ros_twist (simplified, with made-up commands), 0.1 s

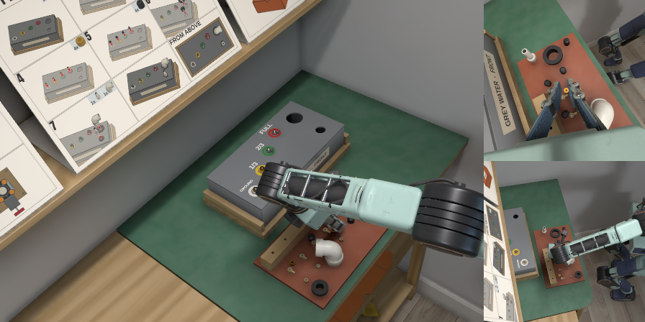R 469 217 846, 5 -53 -85, -99 -11 0, 17. Base. Camera -160 704 1871, 64 -28 -71, -49 -87 -10

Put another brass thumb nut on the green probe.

twist: {linear: {x: -0.001, y: 0.000, z: -0.023}, angular: {x: 0.00, y: 0.00, z: 0.00}}
gripper: {position: 0.017}
cmd_vel: {linear: {x: 0.000, y: 0.000}, angular: {z: 0.00}}
